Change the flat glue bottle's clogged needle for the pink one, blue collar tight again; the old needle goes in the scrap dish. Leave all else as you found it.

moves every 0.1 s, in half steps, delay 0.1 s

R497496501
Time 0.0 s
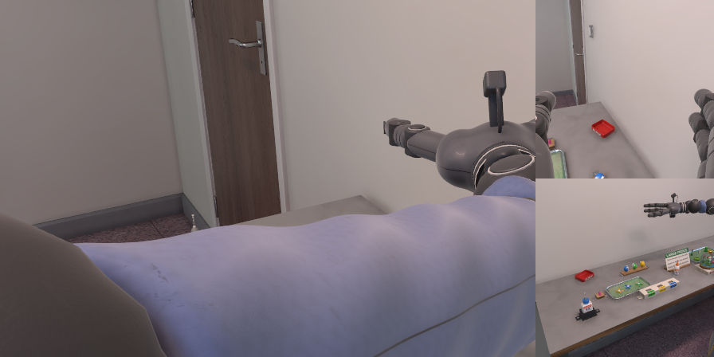C521 R553565451512507599599499488152t500408677i515590678m485590678e478524280

hold
R497498501
R497502501499500502500
R497504501e506516494
R497506503501500504500e510526491
R496508505500500506500e513526494
R497510508500500506500e515528494
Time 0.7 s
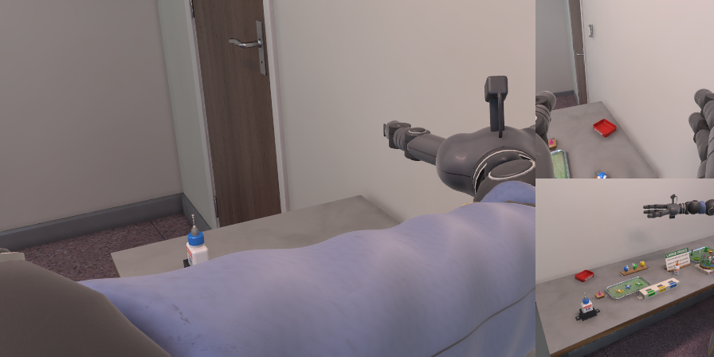C521 R553568452512508599599503488152t500408677i515590678m485590678e480528279

R497512509499500508500e515532492
R496516513499500510500e519536494
R493518515499500510500e521540494
R493518515499498510500e521542494
R492518518498498512500e525546496
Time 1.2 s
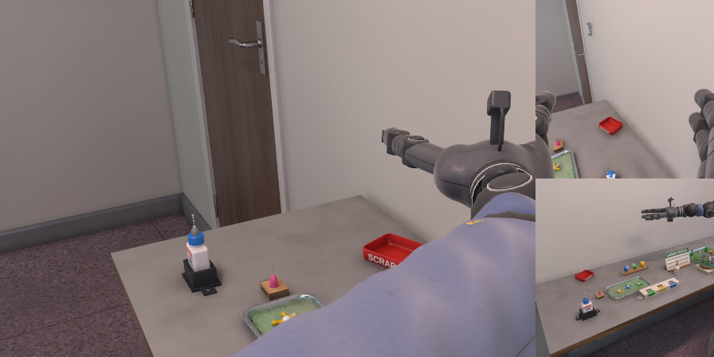C521 R552573455510509599599512488152t500408677i515590678m485590678e485537278

R490520522498498512500e528548499
R487522525498498512500e529550501
R484524528497498514500e531556502
R483524530495498515500e532556505
R480524533495496515500e535552510
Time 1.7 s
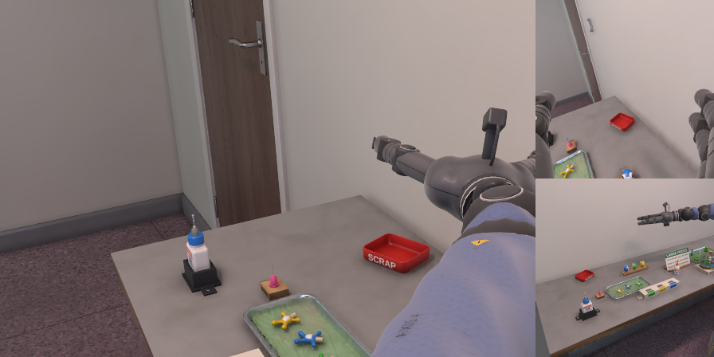C521 R549581463506513599596526490152t500408677i515590678m485590678e494552279

R478522535496494513500e535552514
R475522538495494515500e537552517
R471520541493494515500e539552522
R468518544492494512500e542552527
R463518547492494512500e543554529
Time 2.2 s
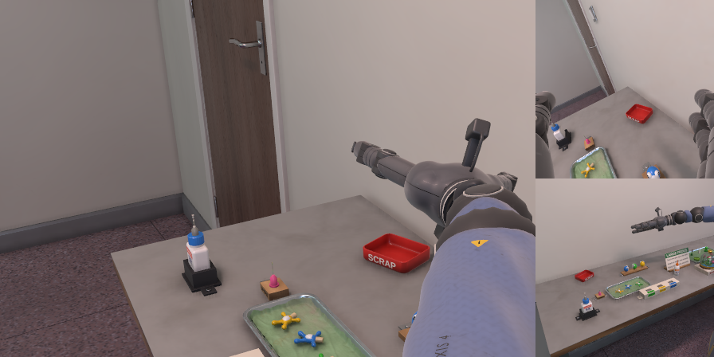C521 R542587474499518598592538494152t500408677i515590678m485590678e505567284

R461516548491494514500e544548534
R459514545490492511500e542542537
R455512546490492509500e541538541
R452510547489492509500e544536546
R451508547487492508500e545532549
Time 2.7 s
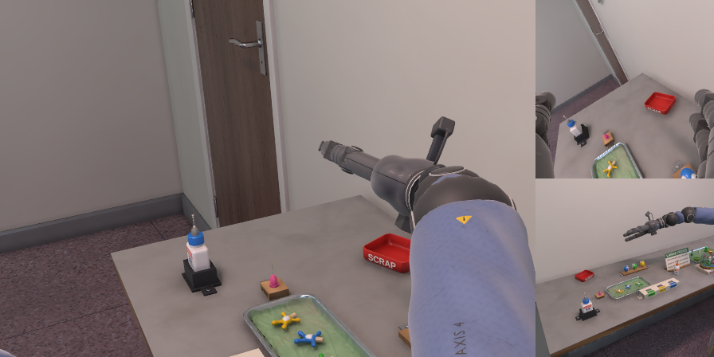C521 R531592487489526596588547497152t500408677i515590678m485590678e518579296

R449504546487492506500e543526555
R447504543487492506500e542524556
R448502542485492506500e540520558
R447500539487492502500e537514559
R448500535487492500500e533508560
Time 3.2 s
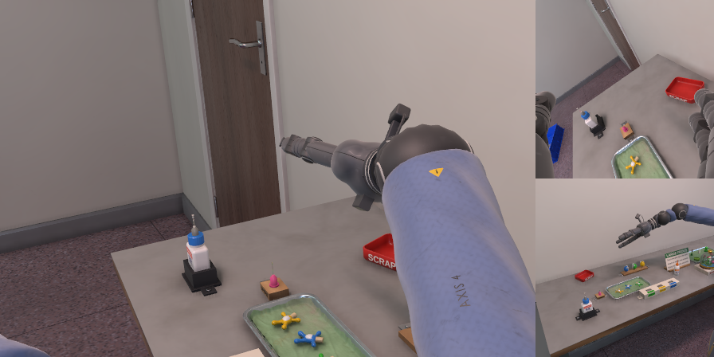C521 R517594499481537591586552497152t500408677i515590678m485590678e530586314

R449498533485492499500
R452494530485494499500
R453494526484494497500
R454492525485494495500e525478557
R457492521487496496500e519468551
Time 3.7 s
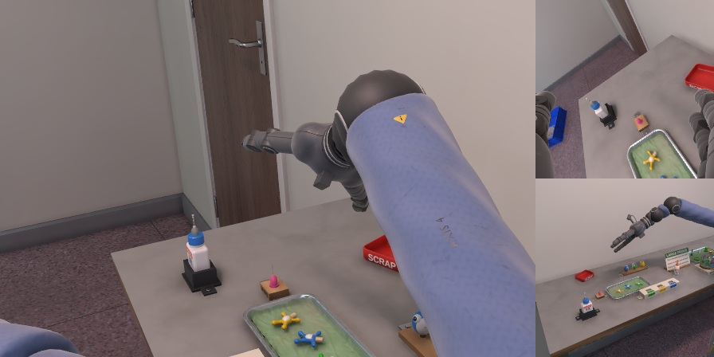C521 R504594507476549584586550496152t500408677i515590678m485590678e539587332

R453486520485496493500e522466560
R452488522484498492500e523470569
R463492517485498493500e516474558
R471490511488498492500e513478549
R472488508488500492500e513476544
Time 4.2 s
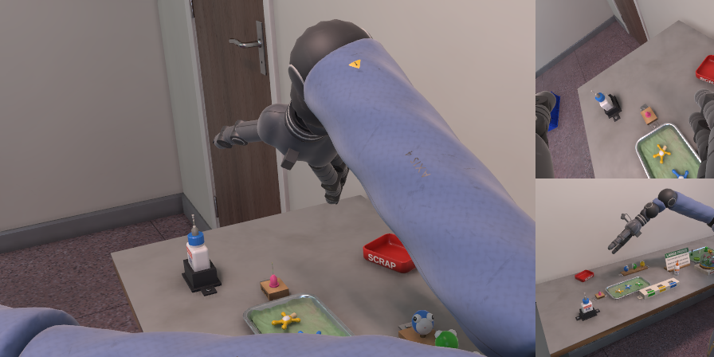C521 R494592512478560577590543492152t500408677i515590678m485590678e545578349

R472490508488500492500e510474546
R475488506491500490500e507476542
R479488506492500491500e504476533
R482488504492500491500
R482488502492500491500
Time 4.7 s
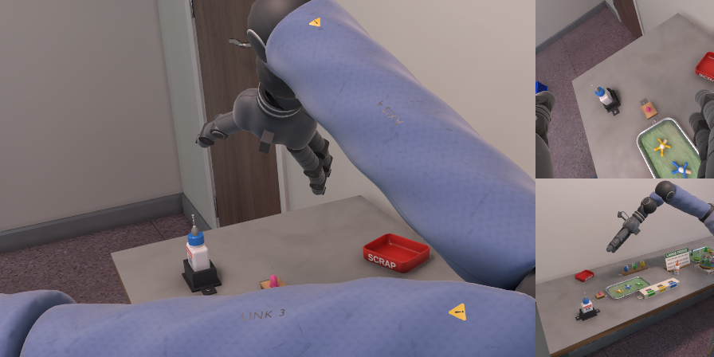C521 R489590513483568571593535488152t500408677i515590678m485590678e547570362

R485490501494502494500
R487492500494502494500
R489490501496500494500
R489492501496500494500
R492494499
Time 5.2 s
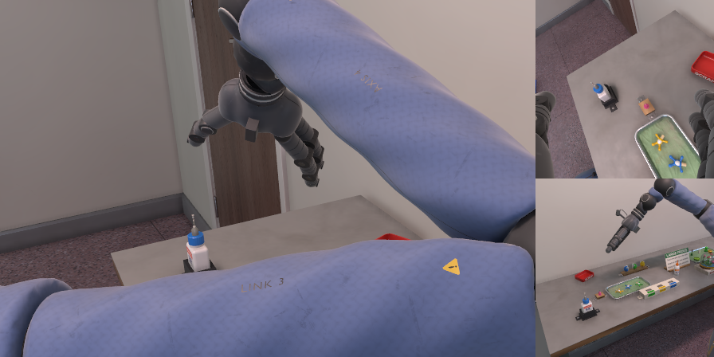C521 R486588513488573568595529486152t500408677i515590678m485590678e547565369

R494494500497502497500
R494494500
hold
hold
hold
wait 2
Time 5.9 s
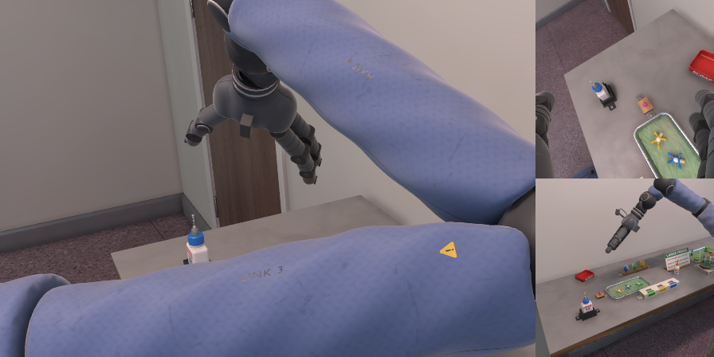C521 R485588513489574567595528484152t500408677i515590678m485590678e547564371

R496496499
R494494498
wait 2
R497498501
Rt500504500i500496500m500496500
R492502504497506501500t500512500i500488500m500488500
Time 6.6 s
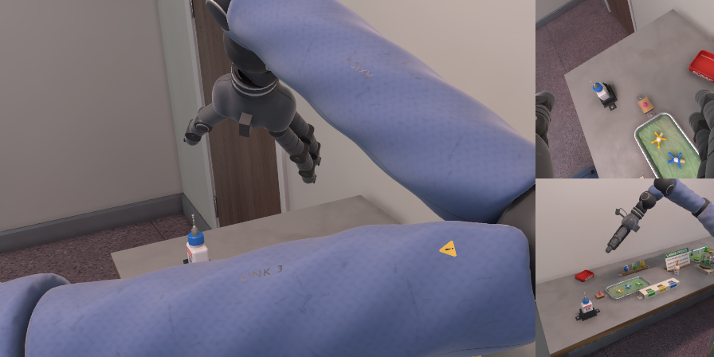C521 R485587513489574567595528484152t500409677i515589678m485589678e547563371

R489504509497512503500t500512500i500489500m500489500e498486512
R482508517494520506500t500510499i500490499m500490499e496468524
R478510520490526509500t500507499i500490499m500490499e491452539
R475514523488530511500t500506500i500489500m500489500e487438544
R475516525488532511500t500506500i500488500m500488500e480426546
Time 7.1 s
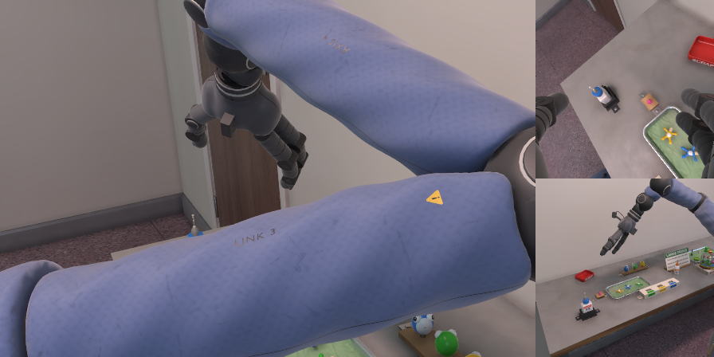C521 R481591519498579561586533460120t500426677i515569678m485569678e546552381

R475516525486532510500t500507500i500488500m500488500e476420547
R475516525486532510500t500507500i500488500m500488500e471416549
R475514525488532511500t500508500i500488500m500488500e465416547
R475514525488534511500t500508500i500488500m500488500e461416548
R475516523486534510500t500509500i500488500m500488500e461426554
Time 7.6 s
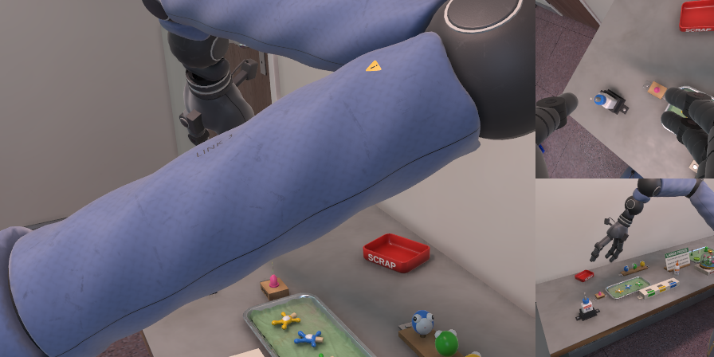C521 R475597526508586550564534431089t500438677i515550678m485550678e536527396

R475516525486532510500t500509500i500488500m500488500e460434556
R477516526488532511500t500510500i500488500m500488500e457440557
R477516526489532509500t500509500i500488500m500488500e463454559
R477516526488532511500t500511500i500488500m500488500e457454559
R477516526488532511500t500512500i500489500m500489500e456458557
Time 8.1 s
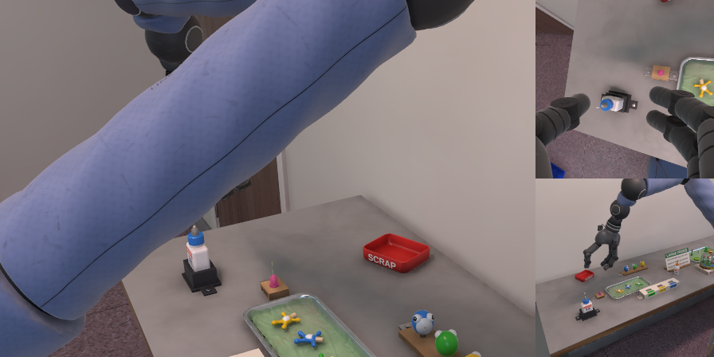C521 R469603533512593536535530411056t500453677i515532678m485532678e524510413

R477516526486532510500t500512500i500495500m500495500e466478563
R477516526486534510500t500512500i500496500m500496500e464478562
R477516526488534511500t500512500e457470553
R477516526488532511500t500504499i500496499m500496499e466482552
R477516524488532511500t500515495i500486496m500486496
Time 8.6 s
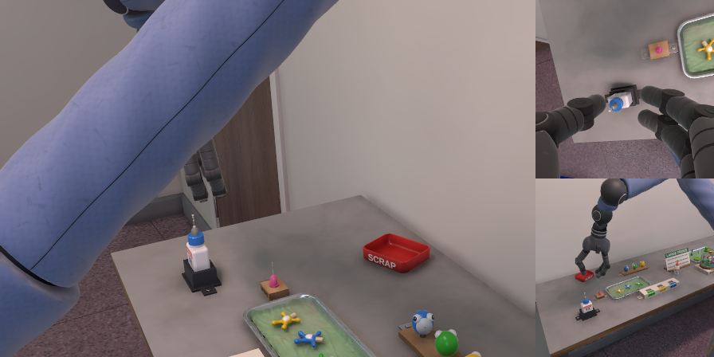C521 R464607539511597521505521402035t500469677i515526678m485526678e512502430

R478518526488532511500t500503500i500498500m500498500
R478518526488532511500t500514497i500492498m500492498e478506554
R478518526488532511500t500497502i500507502m500507502e465490547
R479514525488530511500e471494543
R480512521490528509500
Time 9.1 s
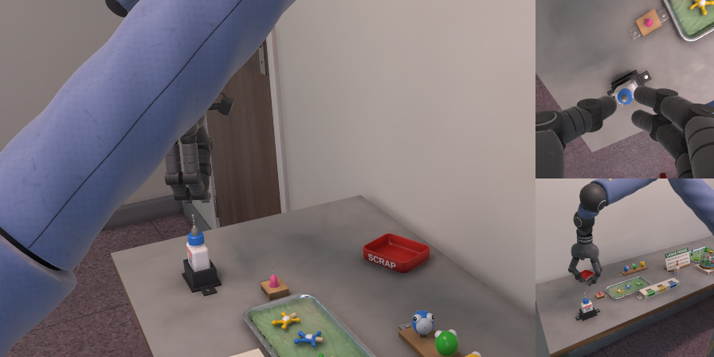C521 R458613547504600506471507405028t500474676i515524678m485524678e504502445

R486512516491522508500t500497501
R489508513494518506500
R490504509497514503500
R492502506497508501500
hold
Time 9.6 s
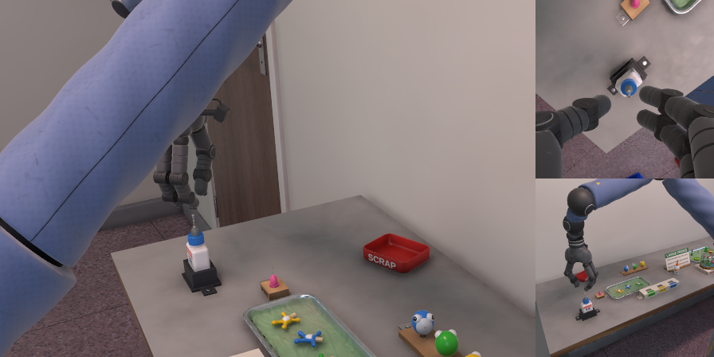C521 R456616549501600501458501409031t500473676i515526678m485526678e503505451

R496498501
R498498499500500500500
hold
R498500499500504500500
R497514497500516500500
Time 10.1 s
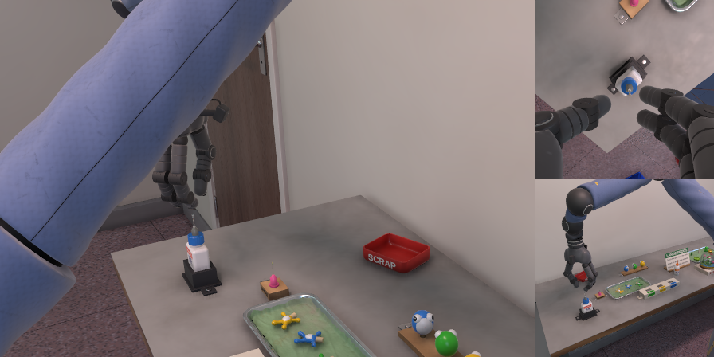C521 R456616549500600500457500410031t500473676i515526678m485526678e503505452

R498530493500530500500
R498546493500538500500
R497554495500538500500e520540515
R497552497500538500500e516538516
R496544499500538500500e516536514
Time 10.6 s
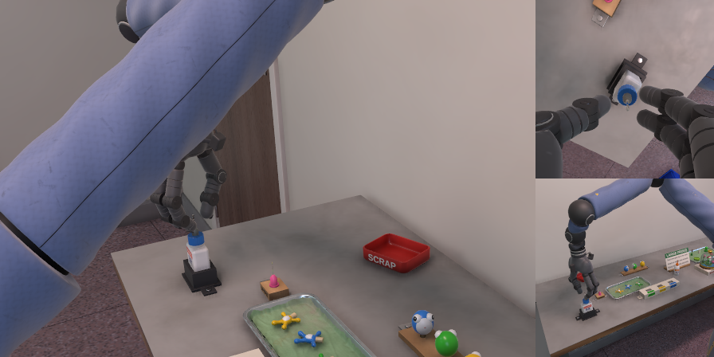C521 R456630548500600500427500432031t500473676i515526678m485526678e508514455

R498532499500536500500
R498520499500534500500
R498508499500522500500
hold
hold
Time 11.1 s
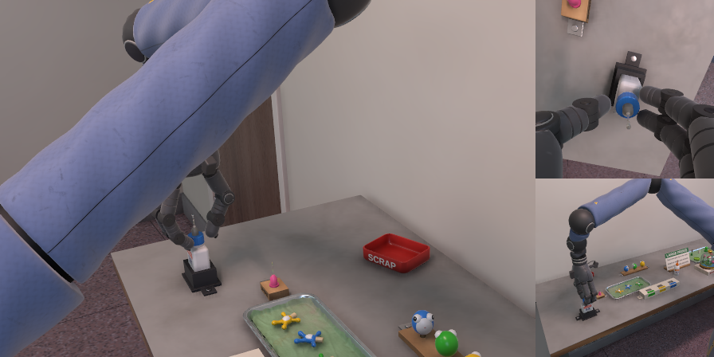C521 R456634548500600500414500448031t500473676i515526678m485526678e510519456

R496500501t500504500i500496500m500496500
R496504501t500505500i500495500m500495500
Rt500505500
Rt500505500i500495500m500495500
R496498499502492501500t500505500i500495500m500495500
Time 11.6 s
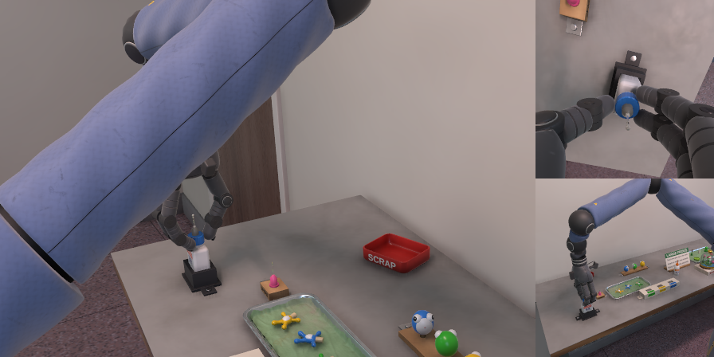C521 R456635548500600500415500448021t500478677i515521678m485521678e510520457

R496498499502484501500t500499500i500499500m500499500
R498498499500474500500t500513495i500491497m500491497
R497498501500464500500t500526488i500481492m500481492
R496498501501448498500t500530485i500478490m500477490e489484501
R496496499501432498500t500525488i500480492m500481492
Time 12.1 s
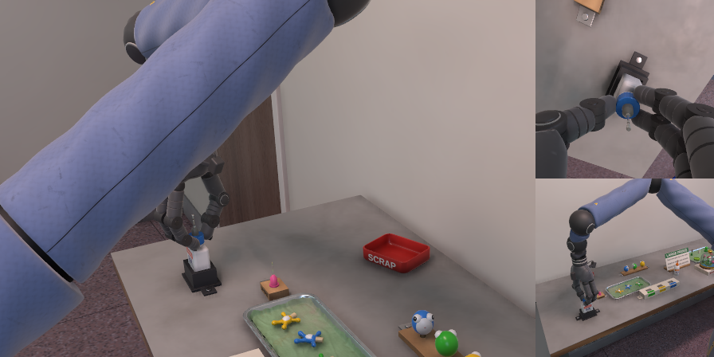C521 R455635548500600500440500420015t500481676i515518677m485518678e509517456

R494496498501418498500t500528486i500478491m500479491
R496496501500408500500t500531483i500476489m500476489e484478499
R496496499500404500500t500532482i500475488m500474488
R496498499500404500500
R496498499501402498500t500531483e482476498
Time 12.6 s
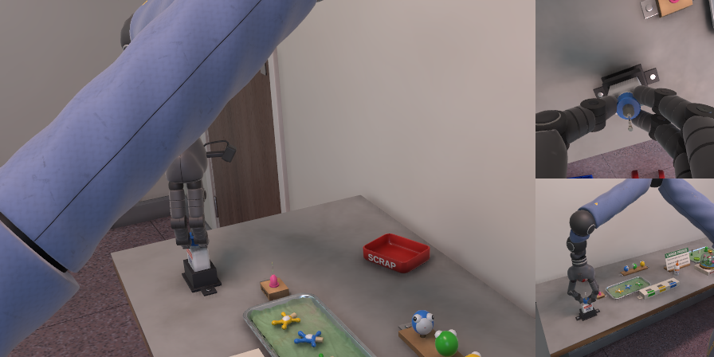C521 R455635548500600500515500401014t500482675i515518677m485519677e504511456

R496496499501402498500
R494496498500402500500e482474496
R497496497502402501500
R497496497502404501500e480474496
R496498499500404500500
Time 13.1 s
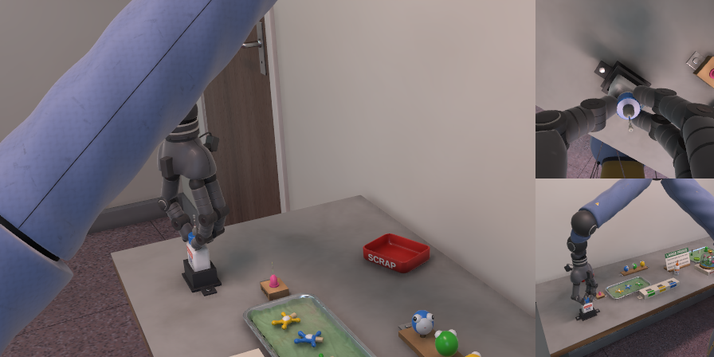C521 R455635548500600500593500462014t500482675i515518677m485519678e498503455

R496498499501402498500
R498496499500402500500
R499496497500404500500e475476498
R499496497502416501500
R497496497502432501500
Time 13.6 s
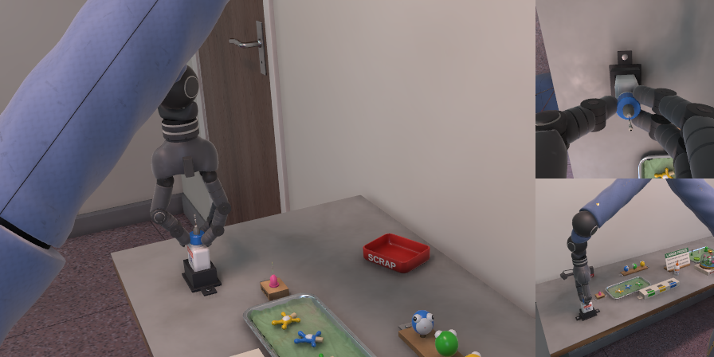C521 R455635548500600500589500547014t500482675i515518677m485519677e491495454

R498498499500458500500
R498498499500484500500
hold
hold
R496496499500504500500t500519492i500484494m500484494
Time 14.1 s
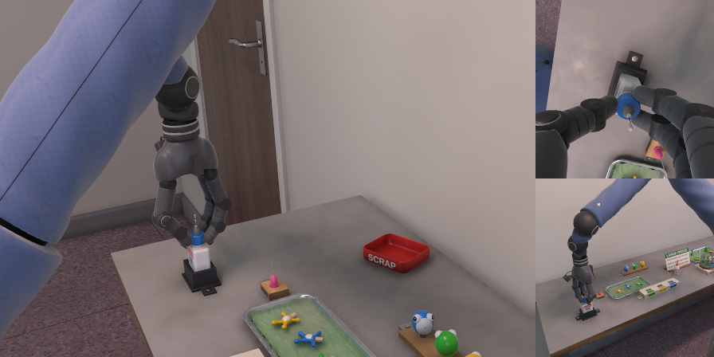C521 R455635547500600500582500558014t500482675i515518677m485519677e490494454

R496496501498506499500t500503499i500497499m500497499
R497498501498512499500t500499500i500501500m500501500
R498498499500520500500t500498500i500502500m500502500e506506502
R498496499500534500500t500498500i500503500m500503500
R498498499500548500500t500496500i500505500m500505500
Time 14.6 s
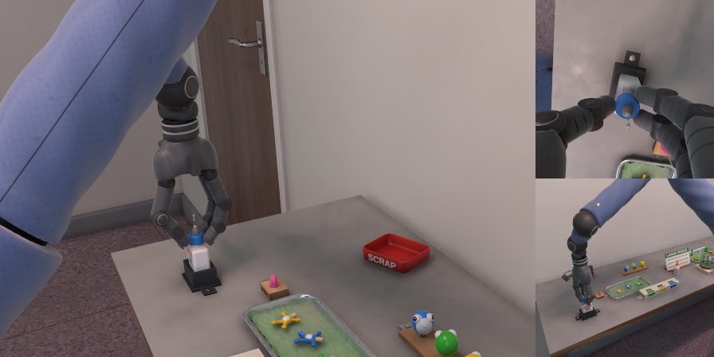C521 R455635548500600500593500538022t500478676i515522678m485522678e490495454

R497498501500566500500t500495500i500505500m500505500
R497498501500580500500t500495500i500504500m500503500
R497498501500590500500t500498500e523528506
R497498501500594500500
R497498501498598499500
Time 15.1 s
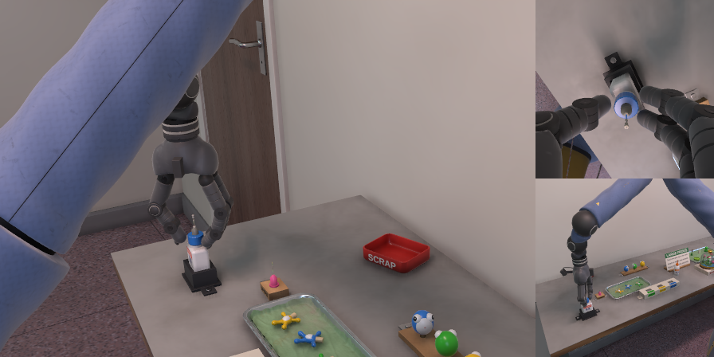C521 R455635548500600500591500458031t500473676i515526678m485526678e497502455

R499498502500598500500
R497498501500596500500e521528505
R498498499500596500500
R498496499498596499500
R500498500498596499500e521530507
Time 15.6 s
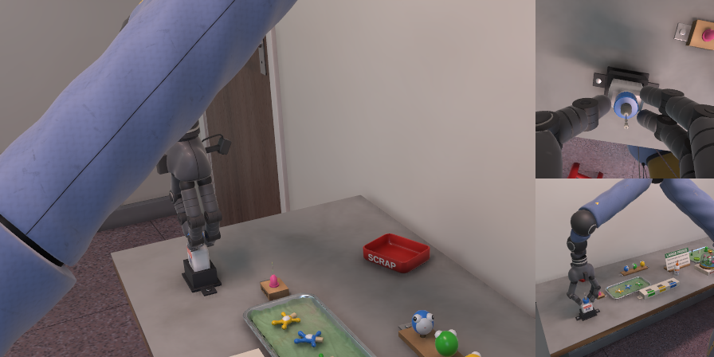C521 R455635548500600500529500404031t500473676i515526678m485526678e504510456

R499498502500596500500
R498498499500598500500e520530504
R501498498500598500500
R498498499500596500500e515528505
R498498499498596499500
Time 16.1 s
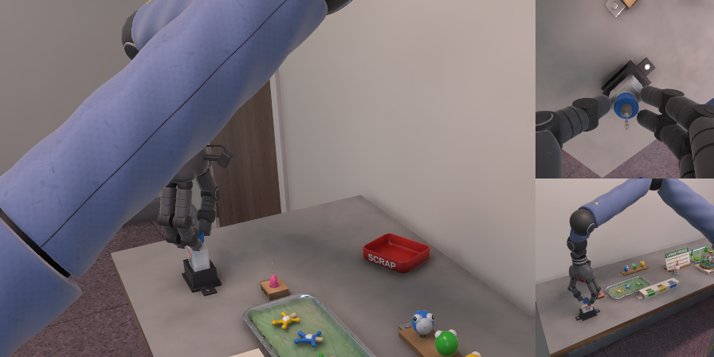C521 R455635548500600500433500426031t500473676i515526678m485526678e509517456

R498498499498596499500
R499498497500596500500e516526503
R499498497500594500500
R496498499500594500500
R499498497500592500500e511524504
